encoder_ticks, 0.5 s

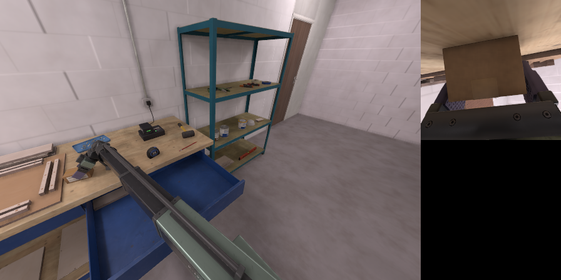R joints -11 229 229 47 -71 -73, 929 293 939, 19 74 -64, -97 25 0, 78. Torso joints 587. Base. Camera 24 112 1491, 65 -55 -52, -65 -76 0
1927,229,229,2584,1241,1214,78,587,0,0,2048

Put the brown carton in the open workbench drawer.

1927,229,229,2584,1241,1215,68,587,0,0,2048
